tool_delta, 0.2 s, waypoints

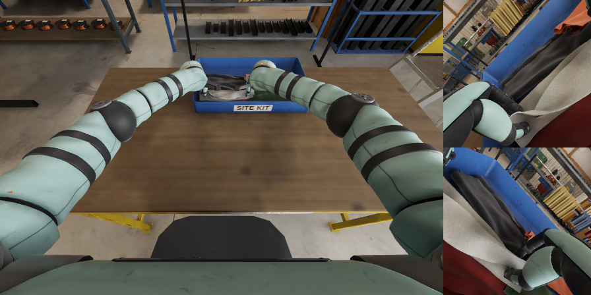R 111 515 589, -3 100 8, -4 -8 100, 4, tips 13 33 104, 18 47 105, 3 51 105. L -72 518 588, 4 100 7, 0 7 -100, 9, tips 12 -31 103, 17 -45 106, 4 -61 104. Base. Head 0 55. Camera 559, 0 86 52, 100 0 0

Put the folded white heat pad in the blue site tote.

R500489503504500500496t501514494i499489495m500497499 L499511503496500500491t502488495i499512495
